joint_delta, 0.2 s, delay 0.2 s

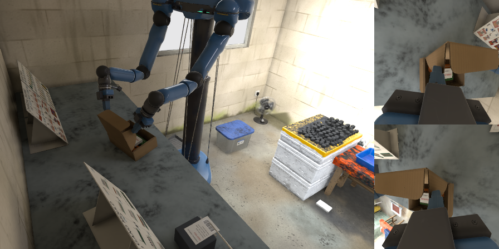R joints 7 24 86 23 -92 8, 645 -202 1044, 35 34 -87, -11 -91 -40, 0. L joints -7 44 52 27 -84 -11, 705 39 1044, 14 -47 -87, -34 -85 40, 0. Torso joints 813. Base. Camera 1530 713 1739, -77 -36 -52, -46 88 8

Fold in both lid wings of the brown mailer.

R491443576498506507500 L501421630503473514501 B500500500
